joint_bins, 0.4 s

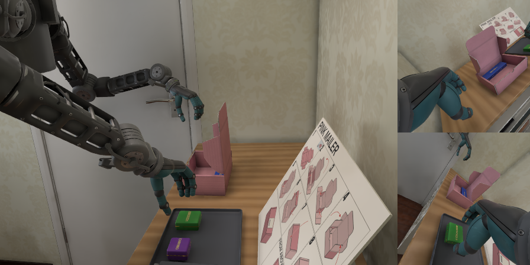R joints -13 85 -34 114 96 -7 -50, 376 -352 906, 19 0 -98, 64 76 13, 59, tips 15 10 124, 21 84 125, 4 84 125, -12 84 122. L joints 10 35 -22 107 53 -56 -11, 516 158 982, 6 -21 -98, -78 61 -18, 44, tips 15 -17 124, 21 -76 125, 4 -76 125, -12 -77 122. Torso joints 657. Base. Camera 305 -1058 1283, 19 94 -28, 97 -22 -7

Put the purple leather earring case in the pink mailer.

96 125 165 115 207 107 34 162 128 128 128 128 128 128 128 128 128 128 128 128 128 128 128 128 128 128 128 117 128 128 128 128 128 128 128 128 128 128 128 128 128 128 128 128
